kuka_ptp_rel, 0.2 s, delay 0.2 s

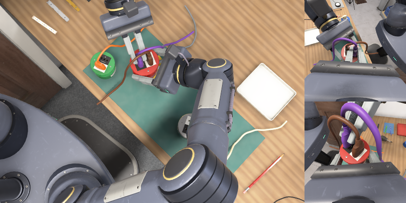R joints 10 37 7 98 32 66 55, 438 -76 187, -22 80 -56, 97 26 0, 69. L joints -14 42 10 83 22 70 75, 431 -69 252, -37 -62 -69, -86 51 0, 13. Torso joints 512. Camera 239 -263 1034, 16 12 -98, 61 -79 0

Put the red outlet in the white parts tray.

R: GRIP(59.6)
L: GRIP(0.0)
